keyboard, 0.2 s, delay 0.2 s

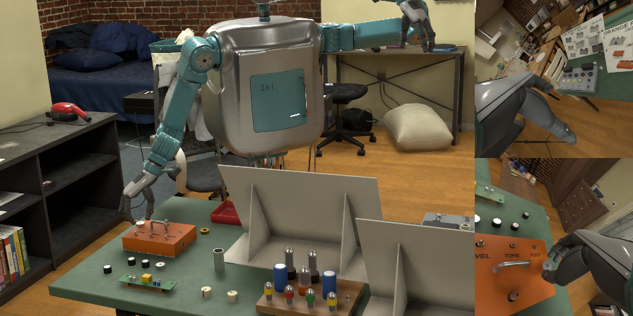R -328 731 1739, 1 100 -1, -91 1 -41, 29, tips 15 25 124, 24 69 125, 6 69 125. L 515 314 1960, 0 100 0, -41 0 91, 96, tips 15 12 123, 21 -106 124, 4 -106 125. Base. Camera 807, -2 31 95, 100 6 0

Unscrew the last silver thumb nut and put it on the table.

R> f6 e3
